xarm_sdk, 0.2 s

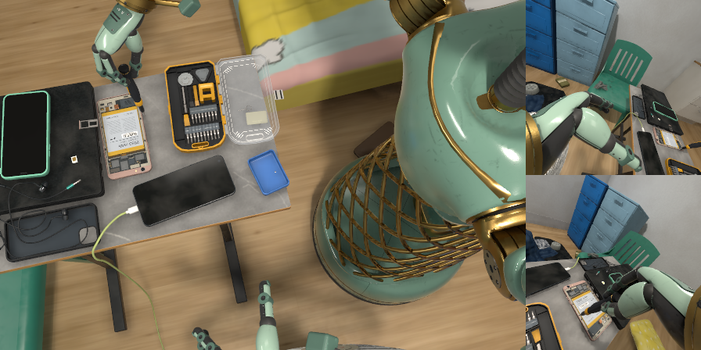R 514 -227 129, 3 26 -96, 92 38 13, 5, tips 13 30 104, 20 47 105, 5 48 106. L 426 165 212, 19 -87 -45, -88 -35 32, 81, tips 13 10 103, 18 -89 104, 3 -89 105. Camera 398 200 853, -7 -29 -95, -97 22 0
right.set_servo_cartesian([514.3, -226.7, 128.7, 172.1, -13.3, 114.4])
right.set_gripper_position(52)
right.move_thumb(13.0, 30.2, 104.3)
right.move_index(19.9, 47.1, 105.4)
right.move_middle(5.4, 48.2, 105.5)
left.set_servo_cartesian([425.6, 164.8, 212.0, 144.7, -56.6, -37.7])
left.set_gripper_position(850)
left.move_thumb(12.7, 10.3, 103.3)
left.move_index(17.8, -89.0, 104.3)
left.move_middle(3.4, -89.5, 105.3)

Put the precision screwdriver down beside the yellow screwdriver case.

right.set_servo_cartesian([509.5, -216.2, 123.9, 171.6, -20.3, 109.5])
right.set_gripper_position(0)
right.move_thumb(13.3, 39.9, 101.4)
right.move_index(18.5, 42.6, 103.1)
right.move_middle(5.0, 43.1, 103.8)
left.set_servo_cartesian([425.2, 165.0, 212.1, 144.6, -56.6, -37.6])
